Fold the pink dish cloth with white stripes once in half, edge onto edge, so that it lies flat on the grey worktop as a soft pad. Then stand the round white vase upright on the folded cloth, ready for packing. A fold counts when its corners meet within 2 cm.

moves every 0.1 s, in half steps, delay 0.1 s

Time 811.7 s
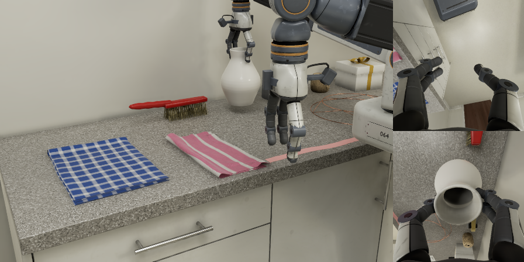C520 R532569626500600501451500587060t500460645i512537647m488537647e547514606 L533572433500600500513500401060t500539645i512462647m488462647e558518432

R474488405
R473492403
R472492405
R472492405
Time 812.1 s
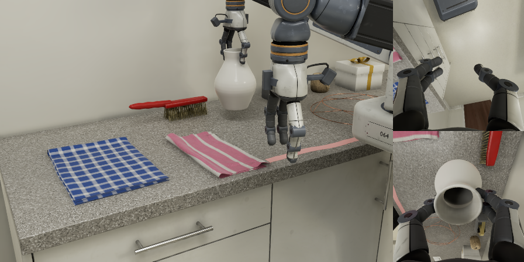C520 R525567605500600501451500587060t500460645i512537647m488537647e542513587 L533572433500600500513500401060t500539645i512462647m488462647e558518432

R473492403
R473492403
R473492406
R473492406
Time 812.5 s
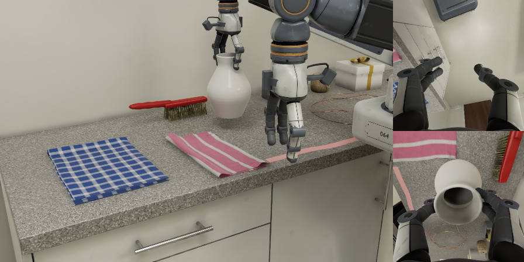C520 R519567585500600501451499587060t500460645i512537647m488537647e538514569 L533572433500600500513500401060t500539645i512462647m488462647e558518432

R473492403
R473492403
R474492405
R477496411
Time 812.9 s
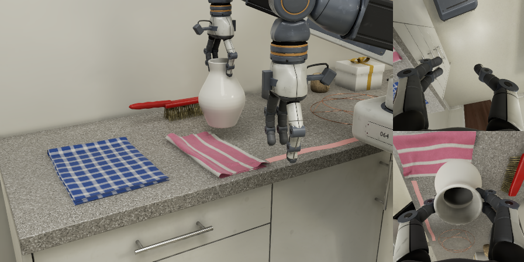C520 R512567564500600501451499587060t500460645i512537647m488537647e533514552 L533572433500600500513500401060t500539645i512462647m488462647e558518432

R478502415
R478510422
R480516431
R486522447
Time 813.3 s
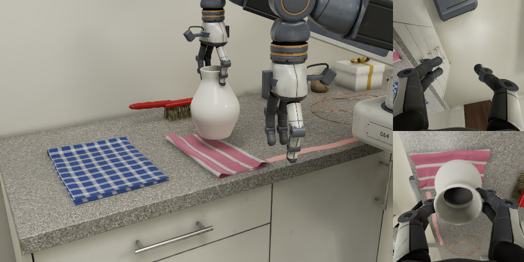C520 R506569545500600501451499587060t500460645i512537647m488537647e529516537 L533572433500600500513500401060t500539645i512462647m488462647e558518432

R493524462
R498518481
R502510493
R503504497
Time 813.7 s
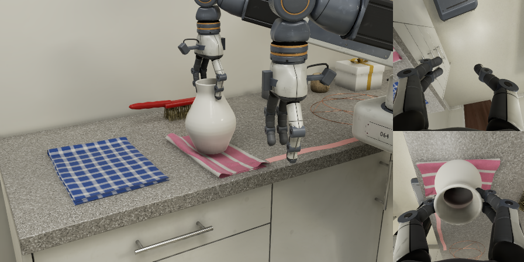C520 R503575537500600501451500587060t500460645i512537647m488537647e527521530 L533572433500600500513500401060t500539645i512462647m488462647e558518432

R502500499
R502496499
hold
hold
